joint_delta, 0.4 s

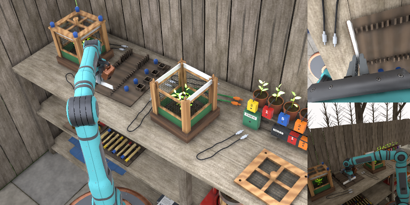R joints -45 1 102 0 77 129, 483 428 932, 0 0 -100, 99 11 0, 7. Base. Camera -481 -971 2298, 51 52 -69, 66 -75 -9

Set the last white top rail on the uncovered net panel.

R525478407500617481493 B500500500
